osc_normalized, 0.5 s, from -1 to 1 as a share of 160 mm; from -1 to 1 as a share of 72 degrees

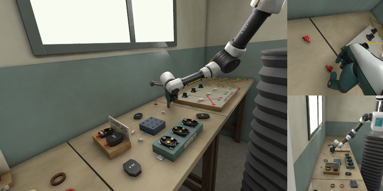R 254 -579 20, 0 0 -100, -60 -80 0, 14, tips 17 26 106, 17 67 108, 6 43 74, -10 40 66, -22 39 59. Base. Camera 639 215 375, -25 -92 -30, -95 28 -9

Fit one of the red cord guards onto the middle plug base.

[0.003, -0.003, -0.066, 0.001, -0.001, -0.105, 0.71, 0.000, 0.000, 0.000, 0.000, 0.000, 0.000, 0.000, 0.000, 0.000, 0.000, 0.000, 0.000, 0.000, 0.000, 0.000, 0.000, 0.000, 0.000]
